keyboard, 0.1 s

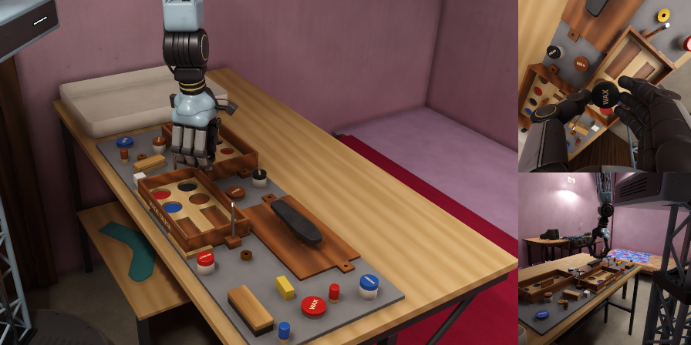R -122 703 1282, 10 99 11, -41 14 -90, 47, tips 0 -35 176, 30 31 178, 0 35 178, -30 30 177. Camera 891, 1 51 86, 100 -2 0

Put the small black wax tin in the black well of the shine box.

> a10 f4 w18 q1 x15
